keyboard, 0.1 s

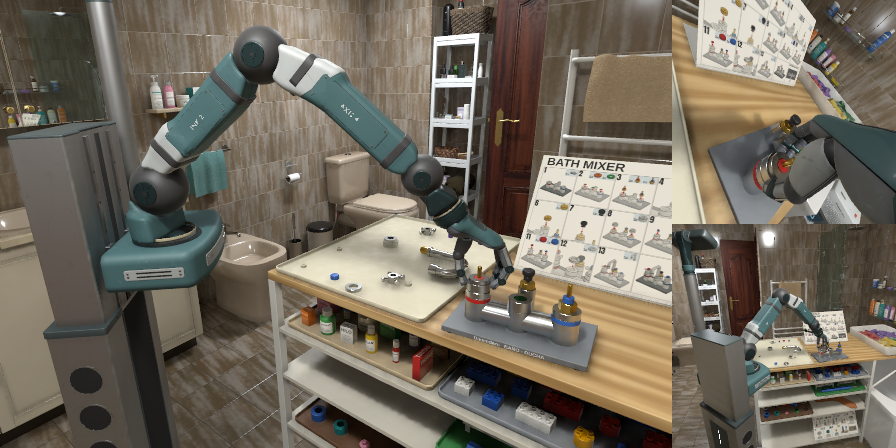R 263 385 793, 0 100 0, 98 0 -19, 39, tips 15 19 124, 24 73 126, 6 73 125. Base. Camera 1359, -1 31 95, 100 4 0

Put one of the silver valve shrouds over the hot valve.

> z9 thumb 0 -4 0 index 0 4 0 middle 0 3 0
